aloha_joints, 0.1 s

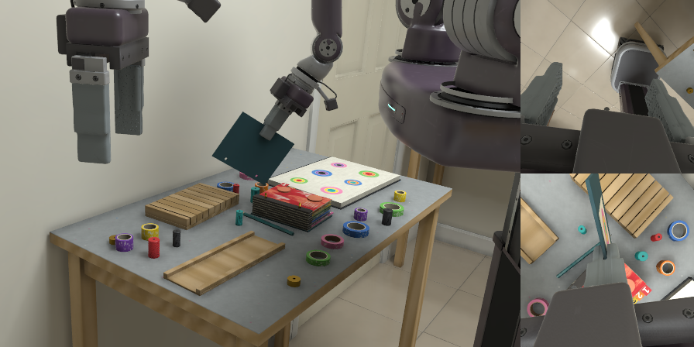R joints 46 35 32 121 -50 -36 -24, 349 -343 201, 51 12 -85, 41 -90 12, 2. L joints 20 37 -4 101 0 47 -20, 465 338 361, 0 0 -100, 0 -100 0, 94. Torso joints 879. Base. Camera 284 873 515, 6 -95 -32, -99 -8 6
[0.356, 0.645, -0.078, 1.756, 0.002, 0.820, -0.358, 1.00, 0.805, 0.610, 0.551, 2.110, -0.873, -0.631, -0.424, 0.02, 0.879, 0.000, 0.000, 0.000]

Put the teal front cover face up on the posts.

[0.356, 0.644, -0.078, 1.756, 0.001, 0.819, -0.356, 1.00, 0.968, 0.678, 0.576, 2.050, -1.077, -0.784, -0.560, 0.00, 0.879, 0.000, 0.000, 0.000]
